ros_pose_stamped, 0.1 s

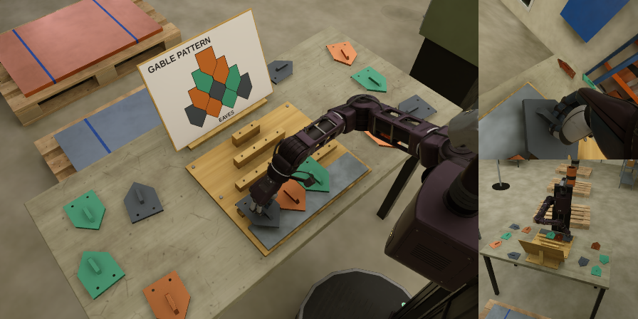R 441 72 63, 3 1 -100, 27 96 1, 8, tips 13 31 103, 20 51 104, 5 51 104, -8 36 47, -18 35 43. Base. Camera 165 543 1055, 35 -47 -81, -81 -58 -2
pose: {position: {x: 0.4406, y: 0.0717, z: 0.0627}, orientation: {x: 0.139, y: 0.990, z: 0.005, w: 0.012}}
gripper: {position: 0.0077}
thumb: {thumb_x: 0.0129, thumb_y: 0.0309, thumb_z: 0.1029}
index: {index_x: 0.0200, index_y: 0.0509, index_z: 0.1041}
middle: {middle_x: 0.0047, middle_y: 0.0514, middle_z: 0.1037}
ring: {ring_x: -0.0082, ring_y: 0.0356, ring_z: 0.0473}
little: {little_x: -0.0182, little_y: 0.0349, little_z: 0.0426}
base: {forward: 0.0000, left: 0.0000, turn_left: 0.000}

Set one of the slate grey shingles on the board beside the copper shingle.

pose: {position: {x: 0.4386, y: 0.0712, z: 0.0584}, orientation: {x: 0.139, y: 0.990, z: 0.005, w: 0.013}}
gripper: {position: 0.0005}
thumb: {thumb_x: 0.0140, thumb_y: 0.0412, thumb_z: 0.0990}
index: {index_x: 0.0192, index_y: 0.0459, index_z: 0.1024}
middle: {middle_x: 0.0052, middle_y: 0.0472, middle_z: 0.1020}
ring: {ring_x: -0.0083, ring_y: 0.0353, ring_z: 0.0476}
little: {little_x: -0.0178, little_y: 0.0345, little_z: 0.0429}
base: {forward: 0.0000, left: -0.0001, turn_left: 0.000}
